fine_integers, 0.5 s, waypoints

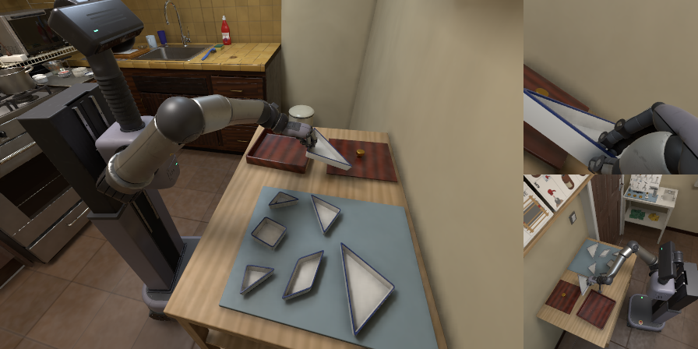R 584 58 133, 39 15 -91, 88 -34 33, 0, tips 13 33 105, 20 46 106, 6 46 105, -9 35 47. Base. Camera 473 -599 577, -6 75 -66, 100 4 -5
58364,5783,13336,24057,17308,6302,34,1325,3273,10469,2041,4575,10608,581,4558,10544,-881,3545,4693,0,0,0

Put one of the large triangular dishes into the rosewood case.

48484,23036,12851,17959,25379,6865,44,1357,4424,9990,1849,3836,10345,461,4013,10282,-879,3549,4685,1,-2,0
